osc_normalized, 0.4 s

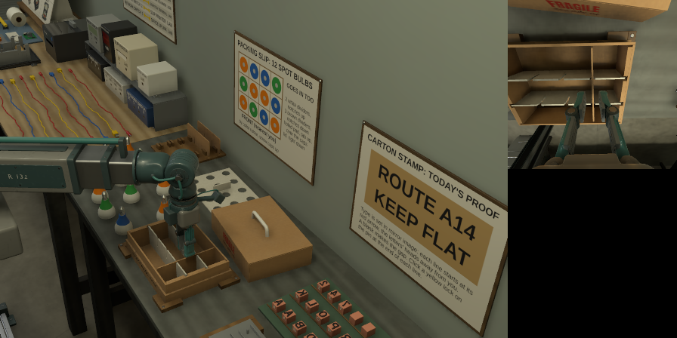R 495 -323 914, 0 0 -100, 2 -100 0, 22. Base. Camera -1 -1416 1868, 46 72 -52, 85 -52 2

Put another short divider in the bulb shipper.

[0.234, 0.411, 0.166, 0.011, 0.000, 0.297, 0.42, 0.000, 0.000, 0.000]
